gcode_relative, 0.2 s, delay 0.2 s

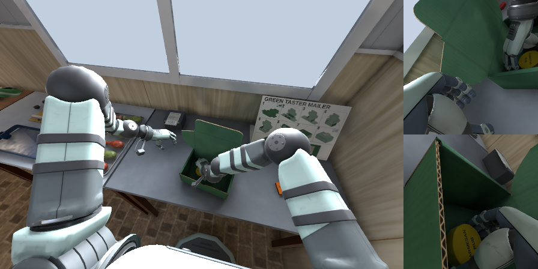R 458 90 14, 4 2 -100, 83 56 5, 78, tips 12 -9 104, 18 82 105, 3 82 106, -11 83 102. L 493 258 151, 9 -12 -99, -63 76 -14, 45, tips 13 -11 104, 18 -67 105, 3 -68 105, -11 -68 102. Base. Camera 131 18 697, 64 13 -76, 21 -98 0

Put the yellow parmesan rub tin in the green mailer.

T1 G91 G1 X0.1 Y-0.2 Z4.7 A0.0 B0.0 C0.0 S79.9
T1 M100 (thumb) 0.0 1.1 -0.2
